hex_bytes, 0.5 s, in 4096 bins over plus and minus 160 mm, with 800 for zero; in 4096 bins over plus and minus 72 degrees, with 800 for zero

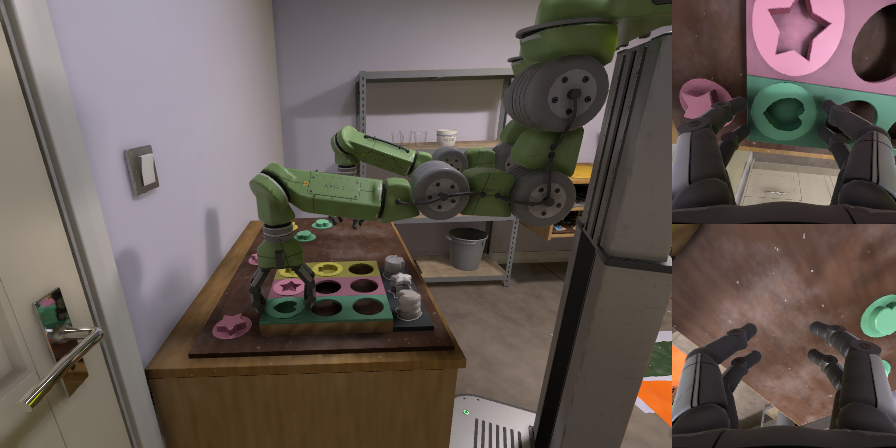R 28 350 1039, 0 100 0, -83 0 56, 59, tips 18 -38 147, 18 37 147, -18 37 147, -18 -37 146. L -122 394 637, 0 100 0, 99 0 13, 83, tips 18 49 147, 18 -50 147, -18 -50 147, -18 50 147. Base. Camera 456, -1 33 95, 100 3 0

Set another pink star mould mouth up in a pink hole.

7FE8068068027FD80489180080080080080080080080080080080080079842D73F7FA80C7C156980C7FD8008008008008008008008007E8806800800800
